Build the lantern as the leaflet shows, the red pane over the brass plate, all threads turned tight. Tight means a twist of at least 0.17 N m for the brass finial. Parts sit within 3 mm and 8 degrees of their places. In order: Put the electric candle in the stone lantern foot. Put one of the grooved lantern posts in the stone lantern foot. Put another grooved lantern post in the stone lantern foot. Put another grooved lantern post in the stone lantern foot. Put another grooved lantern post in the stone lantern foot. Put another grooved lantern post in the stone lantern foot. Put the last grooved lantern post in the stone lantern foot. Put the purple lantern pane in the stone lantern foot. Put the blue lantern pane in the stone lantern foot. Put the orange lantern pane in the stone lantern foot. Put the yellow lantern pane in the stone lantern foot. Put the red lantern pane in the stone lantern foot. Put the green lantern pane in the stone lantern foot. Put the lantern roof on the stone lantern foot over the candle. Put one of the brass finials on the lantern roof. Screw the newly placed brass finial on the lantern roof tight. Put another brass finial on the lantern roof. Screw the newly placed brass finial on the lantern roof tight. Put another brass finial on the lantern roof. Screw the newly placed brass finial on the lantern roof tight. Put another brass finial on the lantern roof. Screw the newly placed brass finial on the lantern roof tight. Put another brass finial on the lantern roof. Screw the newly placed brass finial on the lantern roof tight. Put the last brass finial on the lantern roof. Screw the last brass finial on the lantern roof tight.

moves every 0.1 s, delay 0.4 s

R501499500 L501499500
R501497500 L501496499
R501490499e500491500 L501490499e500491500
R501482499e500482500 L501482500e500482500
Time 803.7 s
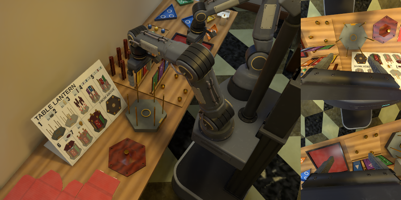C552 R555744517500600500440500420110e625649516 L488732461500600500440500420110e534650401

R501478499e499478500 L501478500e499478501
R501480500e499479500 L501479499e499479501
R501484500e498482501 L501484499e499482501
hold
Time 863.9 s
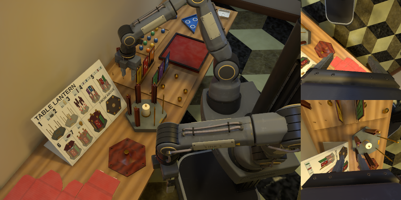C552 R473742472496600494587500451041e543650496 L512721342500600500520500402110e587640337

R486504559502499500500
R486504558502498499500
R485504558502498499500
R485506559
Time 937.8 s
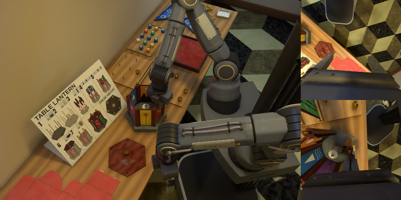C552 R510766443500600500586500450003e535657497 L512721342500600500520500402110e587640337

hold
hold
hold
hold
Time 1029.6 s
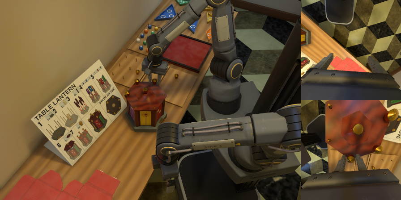C552 R504751470500600500401500516030e560638480 L512721342500600500520500402110e587640337

R502499501500440500500
R501500500500439500500
R500500500500440500500
R501499500500440500500
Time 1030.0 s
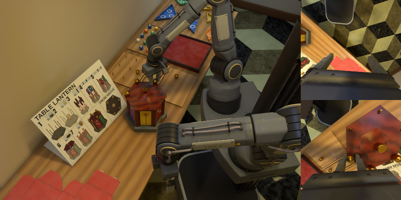C552 R504751470500600500425500434030e560639483 L512721342500600500520500402110e587640337

R501499500500441500500
R501499500500440500500
R501500501500440500500
R501500501500440500500
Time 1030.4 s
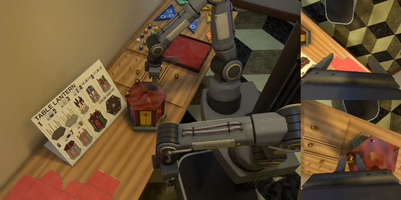C552 R504751470500600500505500400030e560639486 L512721342500600500520500402110e587640337

R501499500500441500500
R501499500500441500500
R501499500500441500500
R501500500500440500500
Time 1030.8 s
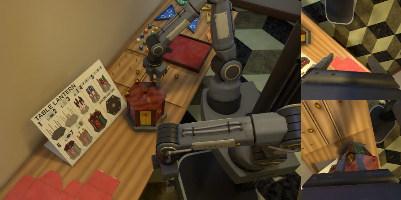C552 R504751470500600500574500433030e560640488 L512721342500600500520500402110e587640337

R501500500500440501500
R501499500500441500500
R501499500500446500500
R501500500500457500470
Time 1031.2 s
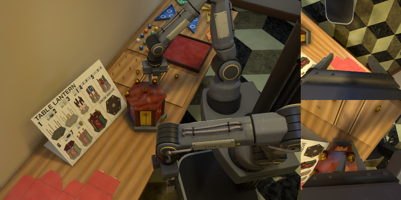C552 R504751470500600500599500514030e560641489 L512721342500600500520500402110e587640337

R501500500500470500500
R501499500500484500500
R501499500500516500500
R501499500500544501500
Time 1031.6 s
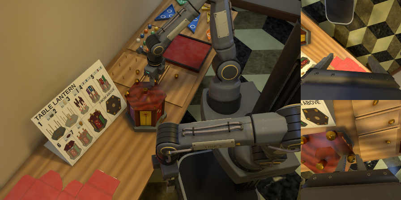C552 R504751470500600500554500584030e560641491 L512721342500600500520500402110e587640337

R501499500500558501500
R501499500500561500500
R501499500499560500500
R501499500500560500500
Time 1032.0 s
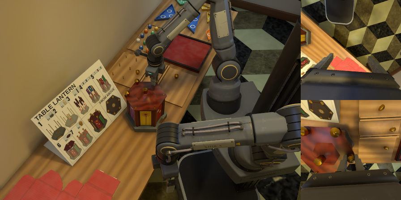C552 R504751470500600500547500588023e560641491 L512721342500600500520500402110e587640337

R501499500500560500500
R501499500500560500500
R501499500500559500500
R501499500500560500500
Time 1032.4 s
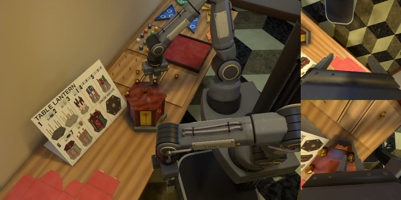C552 R504751470500600500596500529023e560641490 L512721342500600500520500402110e587640337

R501499500500560500500
R501499500500559500500
R501499500500559500500
R501499500500561500500
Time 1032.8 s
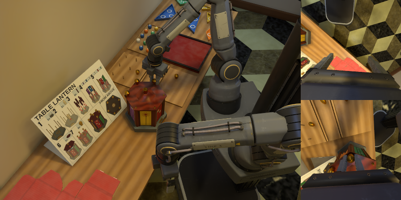C552 R504751470500600500576500435022e560640488 L512721342500600500520500402110e587640337

R501499500500560500500
R501499500500560500500e499498491
R501499500500560500500
R501499500500561500500
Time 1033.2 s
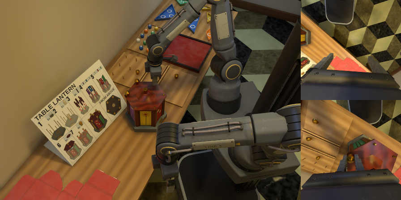C552 R504752470500600500498500400022e560640486 L512721342500600500520500402110e587640337

R501499500500560500500
R501499500500560500500
R501499500500560500500
R501499500500556500500
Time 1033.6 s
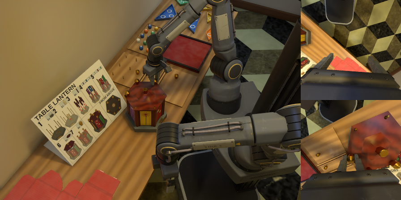C552 R504752470500600500421500439022e560639483 L512721342500600500520500402110e587640337

R501499500500536500500
hold
R501499500500502500500
hold
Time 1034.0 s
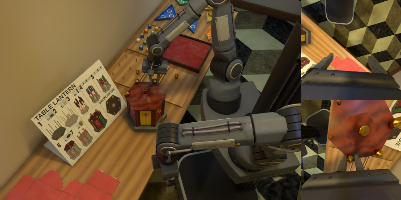C552 R504752470500600500402500522022e560638481 L512721342500600500520500402110e587640337

R501499500500499500510
R501499500500494500507
R501499500500486500500
R501499500500469500500
R501499500500452500500
